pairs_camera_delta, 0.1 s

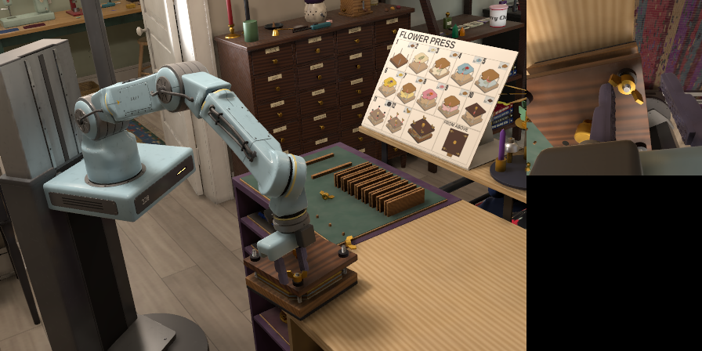R 74 177 1213, 21 92 34, -76 37 -54, 42. Base. Camera 788, -10 -90 -42

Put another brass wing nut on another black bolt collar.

position x=+1 y=-18 z=-5 rotation rx=-0.1 ry=-0.9 rz=-0.4 grip=+10 | base forward=+0 left=+0 turn_left=+0.0
